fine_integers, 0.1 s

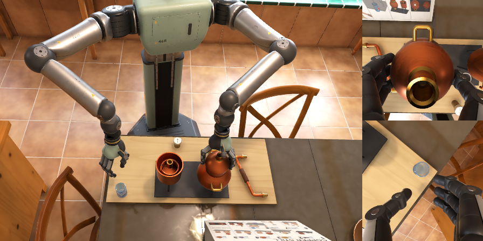R 540 -338 960, 32 -6 -94, 46 -86 21, 38, tips 0 -29 145, 23 27 146, 0 27 146, -23 27 147. L 622 75 995, 33 -8 -94, -28 -96 -2, 101, tips 0 59 145, 23 -55 146, 0 -59 147, -23 -51 147. Base. Camera 1147 -277 2164, -54 18 -82, 24 97 5
54043,-33802,96020,28628,7614,4510,3820,0,-2860,14507,2303,2692,14645,0,2731,14638,-2303,2675,14684,62154,7455,99547,30307,-4448,5358,10058,0,5940,14461,2303,-5470,14638,0,-5888,14697,-2303,-5077,14654,0,0,0

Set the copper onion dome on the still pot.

54036,-33799,96041,28627,7612,4516,3832,0,-2874,14501,2303,2656,14636,0,2754,14649,-2303,2748,14678,62155,7456,99561,30305,-4444,5356,11666,0,6740,14461,2303,-6470,14638,0,-6888,14697,-2303,-6477,14654,12,3,-5
